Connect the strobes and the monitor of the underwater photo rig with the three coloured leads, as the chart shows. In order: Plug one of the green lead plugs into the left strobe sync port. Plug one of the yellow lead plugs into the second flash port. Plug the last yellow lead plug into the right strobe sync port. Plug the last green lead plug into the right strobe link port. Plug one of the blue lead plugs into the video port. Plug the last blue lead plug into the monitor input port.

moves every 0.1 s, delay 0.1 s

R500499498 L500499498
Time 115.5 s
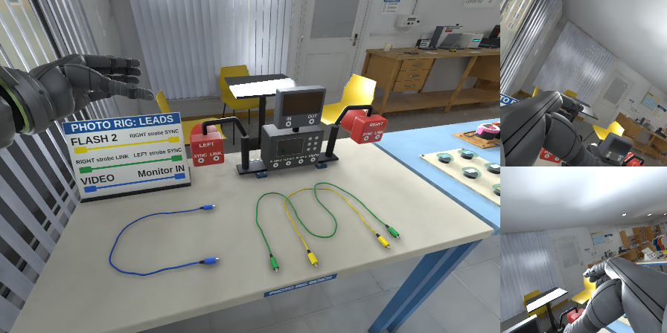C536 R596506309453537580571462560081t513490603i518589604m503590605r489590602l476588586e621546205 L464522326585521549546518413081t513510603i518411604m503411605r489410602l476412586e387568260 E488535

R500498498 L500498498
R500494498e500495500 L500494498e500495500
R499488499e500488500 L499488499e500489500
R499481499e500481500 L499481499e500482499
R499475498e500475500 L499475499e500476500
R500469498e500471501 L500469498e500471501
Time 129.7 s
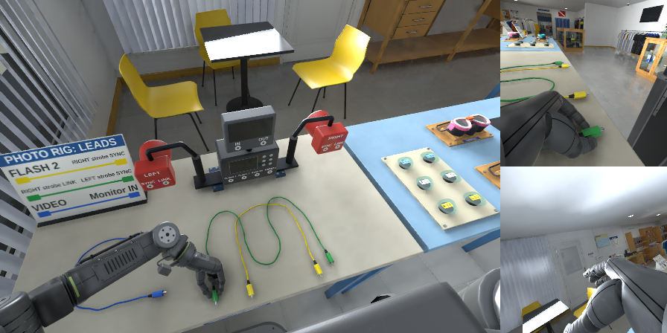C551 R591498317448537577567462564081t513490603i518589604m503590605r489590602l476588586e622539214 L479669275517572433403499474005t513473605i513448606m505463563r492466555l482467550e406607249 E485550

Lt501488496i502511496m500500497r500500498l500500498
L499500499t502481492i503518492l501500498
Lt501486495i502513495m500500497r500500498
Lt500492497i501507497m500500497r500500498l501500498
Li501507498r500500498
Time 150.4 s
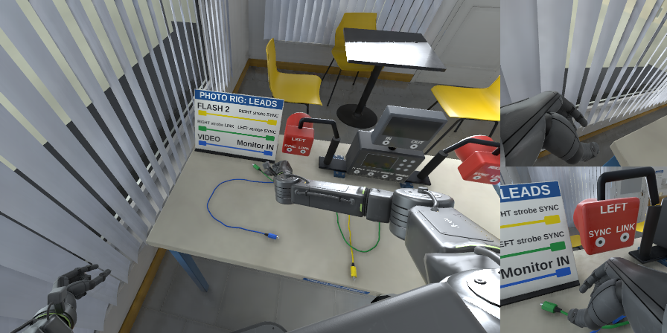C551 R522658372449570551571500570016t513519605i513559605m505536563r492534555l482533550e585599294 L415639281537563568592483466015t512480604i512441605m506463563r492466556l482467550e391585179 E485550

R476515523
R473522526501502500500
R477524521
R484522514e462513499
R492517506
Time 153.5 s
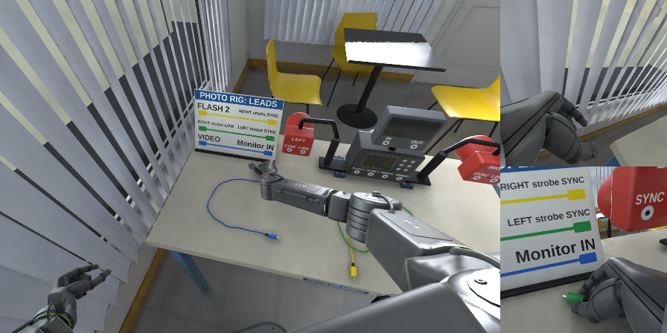C551 R511669382447569549568500573002t513529604i513551605m505537554r492533549l482533544e566606296 L415640281537563568592482466015t512480604i512441605m506463563r492466556l482467550e392585178 E485550

R506481488499508504500
R508478483499517509500e512509487
R509478481498526514500e504520477
R511481480499531518500e493529468
R512484481499534520500r499501499l500501499e484533463
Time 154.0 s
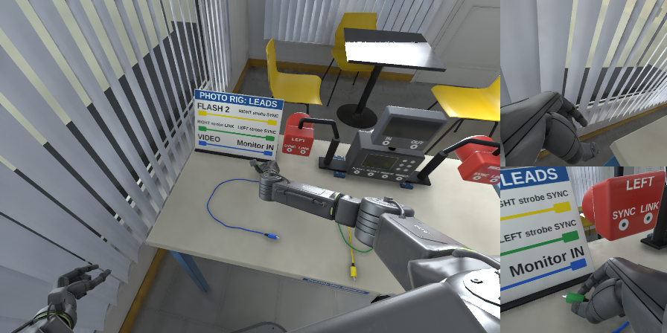C551 R513661377451565558581509559002t513530604i513551605m505538553r492534548l482534544e570610290 L415640281537563568592483466015t512480604i512441605m506463563r492466556l482467550e391585178 E485550

R513486481500534521500e477533459
R515488481500534523500e471532457
R516489481501533525500e468529457
R517490482502532526500e468524458
R518490482502530528500e469519460
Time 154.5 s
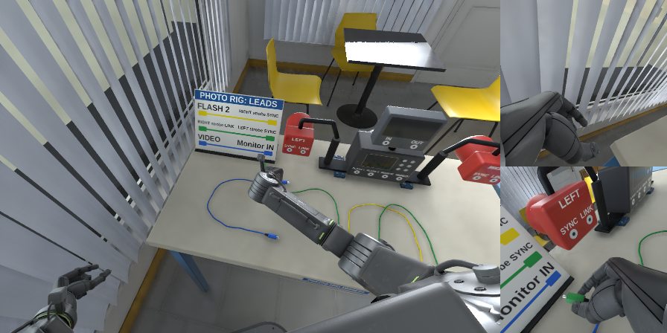C551 R519655370464551578591538518002t512530604i513551605m505538553r491535547l482535543e560623273 L415640281537563568592482466015t512480604i512441605m506463563r492466556l482467550e392585179 E485550

R520489482502527530500e471516460
R522488483501523532500e480512463
R524486485500518534500e492509470
R526484489497512536500e506505478
R528483496494505536500e517502491
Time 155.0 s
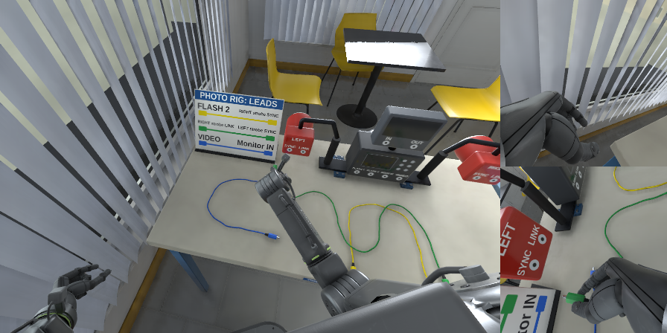C551 R527650364472537589566574490002t512530604i513551605m505538553r491535547l482535543e554628260 L415640281537563568592482466015t512480604i512441605m506463563r492466556l482467550e392585179 E485550

R528483506492497533500e530496507
R524485515492493527500e530493518
R519489520494493518500e523491523
R512493518496495510500
R506497511
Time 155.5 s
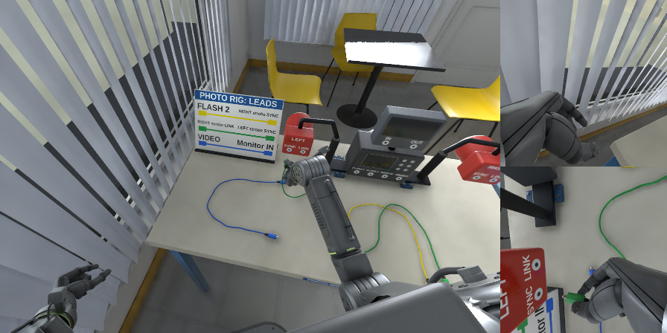C551 R535644367457531585534592483002t512530604i513551605m505538553r491535547l482535543e562626263 L415640282537563568592483466015t512480604i512441605m506463563r492466556l482467550e391585179 E485550

hold
hold
hold
hold
R501499500
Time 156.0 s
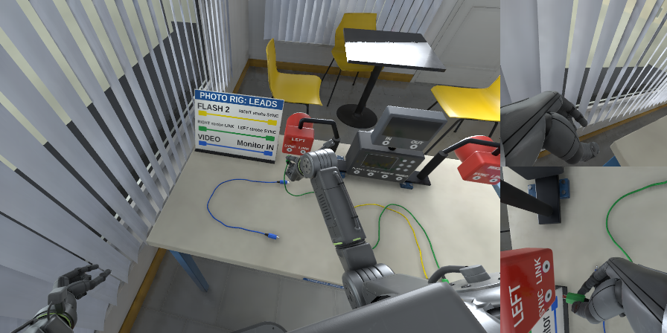C551 R537643369454531583531593482002t512530604i513551605m505538553r491535547l482535543e563625266 L415640281537563568592482466015t512480604i512441605m506463563r492466556l482467550e392585179 E485550

hold
hold
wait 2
R502500503500499501500
R503500508499498502500
R504500512499497502500
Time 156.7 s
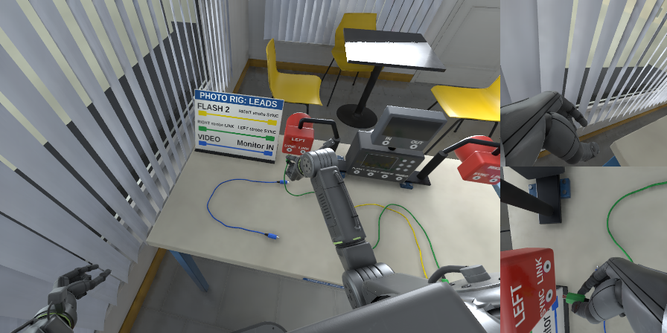C551 R537643371453531583531593482002t512530604i513551605m505538553r491535547l482535543e564624267 L415640281537563568592482466015t512480604i512441605m506463563r492466556l482467550e392585179 E485550

R504500513499497501500
R504500511499498501500
R503499508
R503499506
R502499506
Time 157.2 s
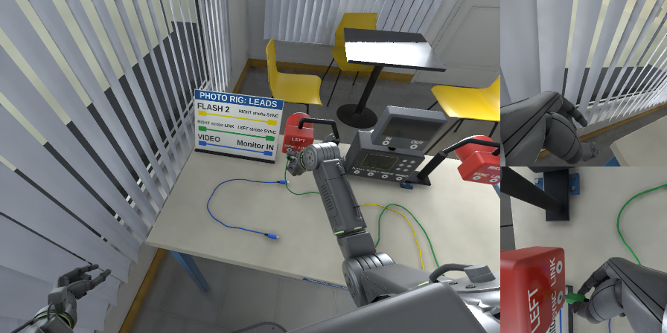C551 R538644375450531581530594482002t512530604i513551605m505538553r491535547l482535543e564623272 L415640281537563568592483466015t512480604i512441605m506463563r492466556l482467550e392585179 E485550

hold
hold
hold
R501499503t504523490i504476489r500501500
R501498504t505527487i505473486
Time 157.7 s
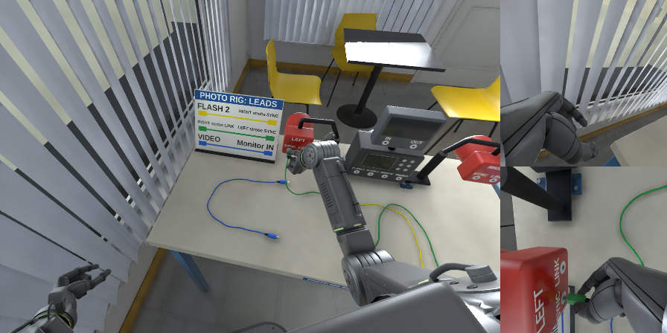C551 R538644376450532581530594482002t510530604i513551605m505538553r491535547l482535543e564622273 L415640282537563568592482466015t512480604i512441605m506463563r492466556l482467550e392585179 E485550

R501498506i505472486
R501497506t506527487
hold
hold
hold
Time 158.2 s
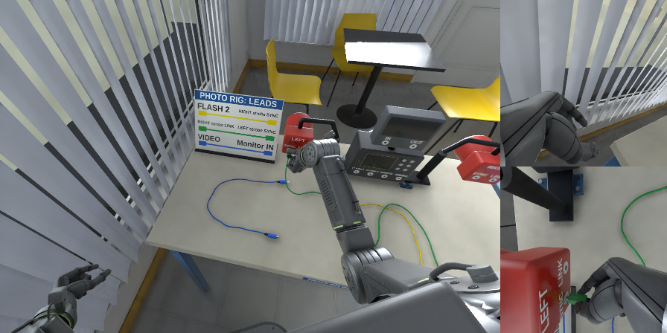C551 R538643377450532581530594481001t509531603i513552605m505538553r491536547l482535543e563622274 L415640282537563568592483466015t512480604i512441605m506463563r492466556l482467550e392585179 E485550

R500498505
R500498507
R500497508
R500497509
R500497509
R500498510
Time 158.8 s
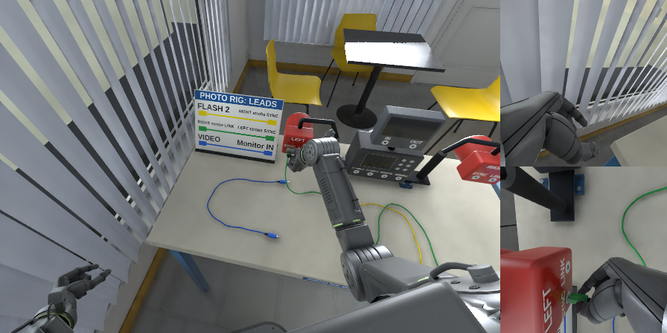C551 R538643379450532581530593481000t508532603i513553606m505538553r491536547l482535543e563621276 L415640282537563568592483466015t512480604i512441605m506463563r492466556l482467550e391585180 E485550

hold
hold
hold
R499499502
R499500498
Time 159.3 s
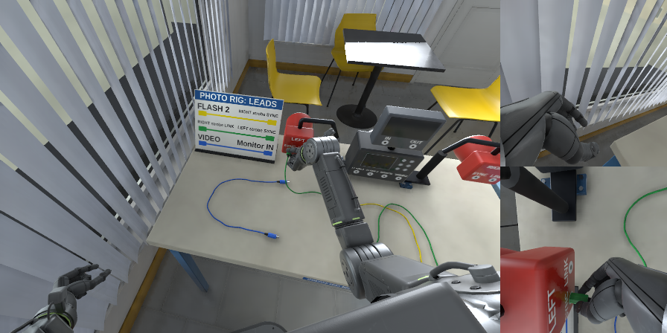C551 R538643379450532581530593481000t508533603i513553606m505538553r491536547l482535543e563621277 L415640282537563568592483466015t512480604i512441605m506463563r492466556l482467550e391585180 E485550

R499501497
R499501496
hold
hold
R499500498
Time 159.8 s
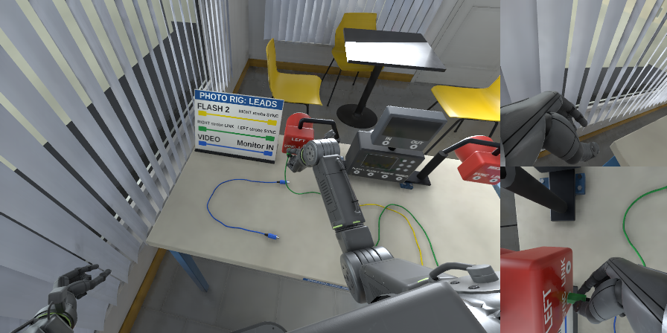C551 R538643378450531581530594482001t511531604i513552606m505538553r491536547l482535543e563622274 L415640281537563568592483466015t512480604i512441605m506463563r492466556l482467550e391585179 E485550

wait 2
Rt502514494i502484494
Rt499500500i500499500
Rt500499500i500501500
Rt500499500i500502500
Rt500499500i500502500
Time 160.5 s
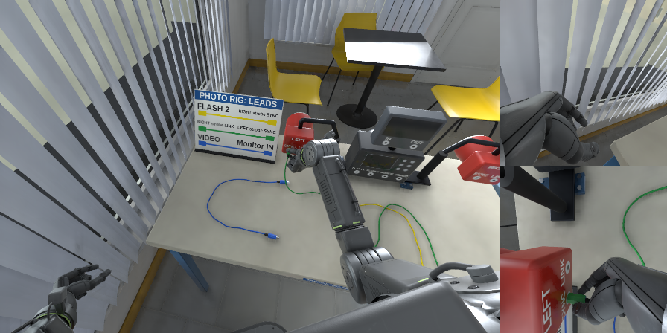C551 R538643377450531581530594482004t511529604i513554606m505538553r491536547l482535543e563622274 L415640281537563568592483466015t512480604i512441605m506463563r492466556l482467550e391585179 E485550

Rt500498500i500502500
Rt501491500i500507499m500499504r500499503l500499503
Ri499505499m500500505
Rt501494500i499503499m500500505r500497504l501499505
Rt501498500m500500505r500499504
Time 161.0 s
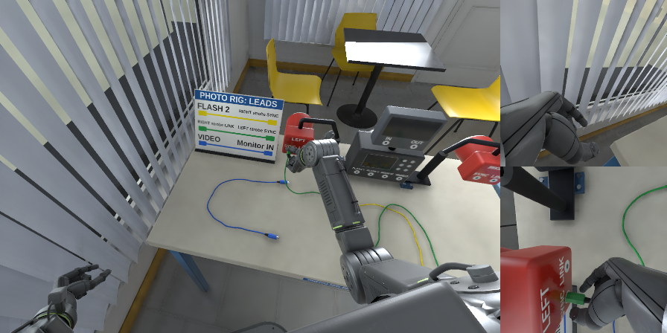C551 R538643377450532581530594482015t511521604i513560605m505537557r491535550l481534545e563622274 L415640281537563568592482466015t512480604i512441605m506463563r492466556l482467550e392585179 E485550

R503498495i500499500m500499504r500500504l500500502
R507495487m500500502l500500501e510503491
R511493475501496499500m500500502r500500502l500500501
R514492461502490497500l501499502
R513494453504482495500r500500501l500500501
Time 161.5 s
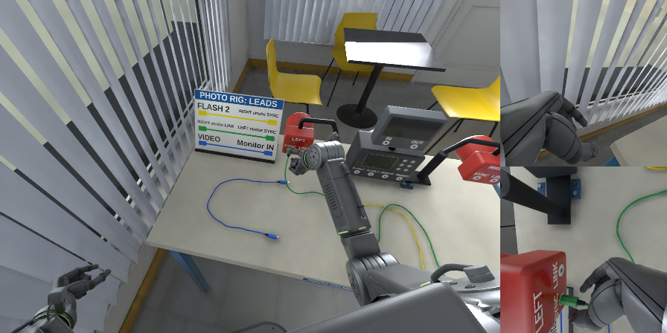C551 R541641371448532579532593484016t512520604i513559605m505537562r491534555l482533549e568623268 L415640281537563568592482466015t512480604i512441605m506463563r492466556l482467550e392585178 E485550

R508497452505474493500l500500501
R502501456506469492500e548491470
R496504461507466491500e553483479
R493506464507465491500e550480484
R491508465507464491500
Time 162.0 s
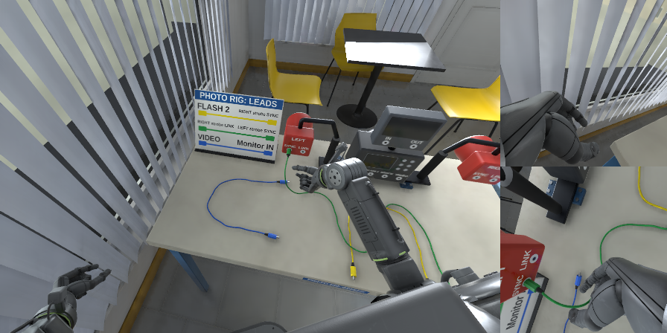C551 R540642353424534555545589508015t512520604i513559605m505537562r491534555l482533550e586620256 L415640282537563568592483466015t512480604i512441605m506463563r492466556l482467550e391585179 E485550

R490509465506464491500
R488509464507464491500
R488509462507466491500
R488508460506468491500
R489507462505474493500
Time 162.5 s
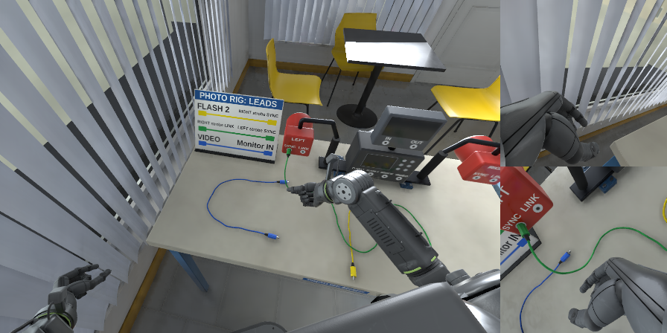C551 R535646336411542517545581538015t512520604i513559605m505537562r491534555l482533550e597614252 L415640282537563568592483466015t512480604i512441605m506463563r492466556l482467550e391585179 E485550

R492505467503482495500
R495503476502490498500
R498501486
R500500493500498500500
hold
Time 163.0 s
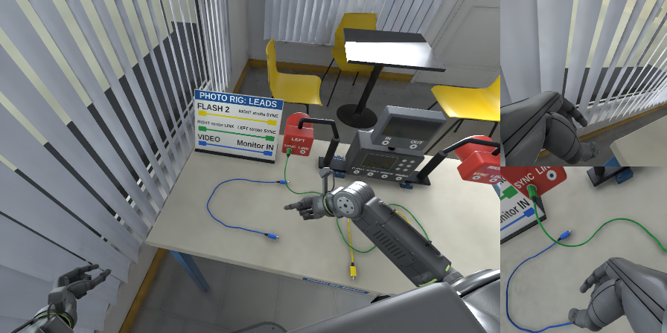C551 R532648327411545504542577548015t512520604i513559605m505537562r491534555l482533550e601612249 L415640282537563568592483466015t512480604i512441605m506463563r492466556l482467550e391585179 E485550

hold
hold
B500497500
B501487500
R501500500 B503473500
B504459500
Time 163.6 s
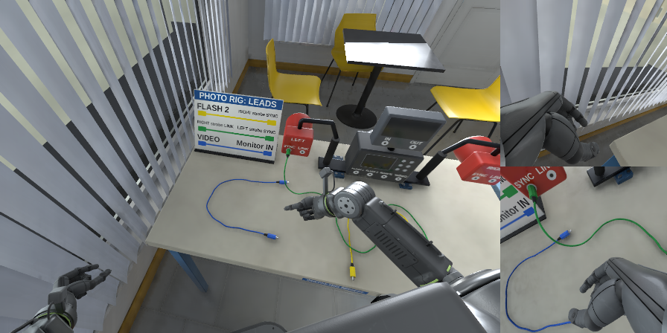C551 R533647327411546504542577548015t512520604i513559605m505537562r491534555l482533550e605612250 L416640282538563568592482466015t512480604i512441605m506463563r492466556l482467550e395585181 E485550

B505449500
B506443500
B506441500
B506444500
B505451500
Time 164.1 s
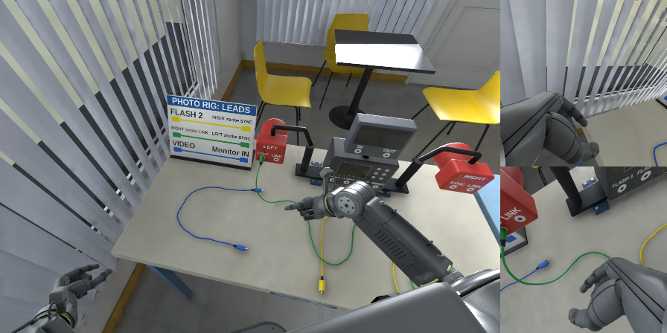C551 R532648326411545503541578548015t512520604i513559605m505537562r491534555l482533550e603612249 L415639281537563568592483466015t512480604i512441605m506463563r492466556l482467550e393585180 E485550

B504461500
B502473500
B501487500
hold
hold
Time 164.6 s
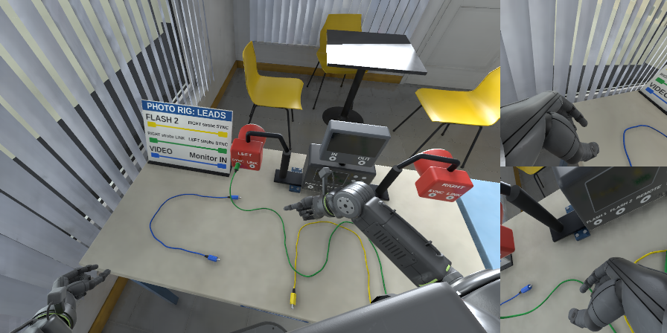C551 R531648326411545503541578548015t512520604i513559605m505537562r491534555l482533550e599612248 L414639281537564568592483466015t512480604i512441605m506463563r492466556l482467550e389585178 E485550

hold
hold
hold
R502502495504496499500
R500502489509491498500
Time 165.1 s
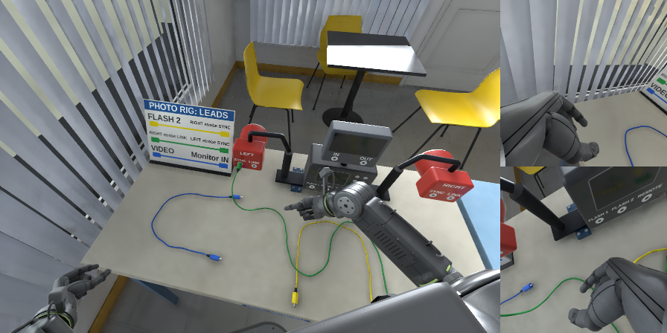C551 R532648327411545503541578548015t512520604i513559605m505537562r491534555l482533550e601611248 L415640282537563568592483466015t512480604i512441605m506463563r492466556l482467550e391585179 E485550

R498503483514484497500
R498503480518478496500
R499502479520473495500
R500500480521471495500
R501499481520469495500
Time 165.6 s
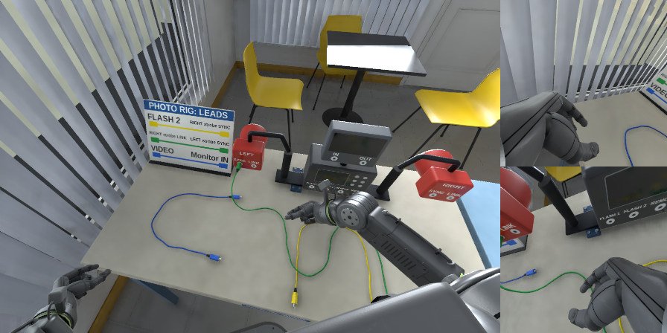C551 R532649320415551490529562573015t512520604i513559605m505537562r491534555l482533550e608606245 L415640282537563568592483466015t512480604i512441605m506463563r492466556l482467550e391585179 E485550

R501498482519468495500
R501498482518467495500
R501497482516467496500
R501497482515466496500
R502497483513465497500
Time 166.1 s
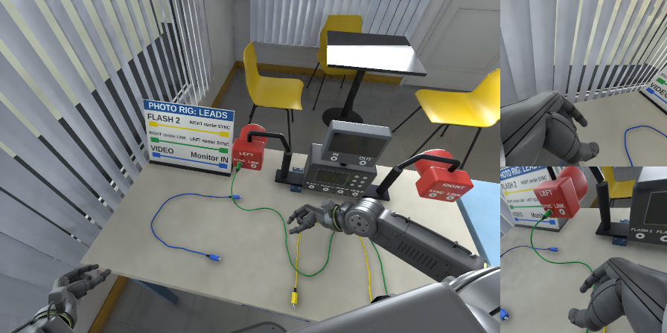C551 R532649311429562468493539592015t512520604i513559605m505537562r491534555l482533550e616595251 L415640282537563568592483466015t512480604i512441605m506463563r492466556l482467550e391585179 E485550

R502498483512464498500
R502498483511464499500
R502498482509463501500
R503498482508463502500
R503500481507463504500
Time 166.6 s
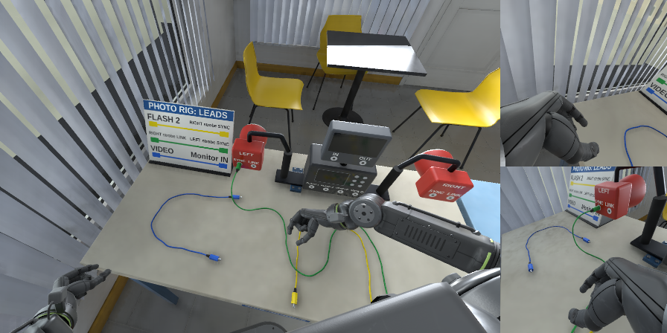C551 R534649304450570450452526584015t512520604i513559605m505537562r491534555l482533550e618590257 L415640282537563568592483466015t512480604i512441605m506463563r492466556l482467550e391585179 E485550

R503502480506463506500
R503505479505463509500
R504508479505464510500
R503513478504466512500
R502518479503470512500
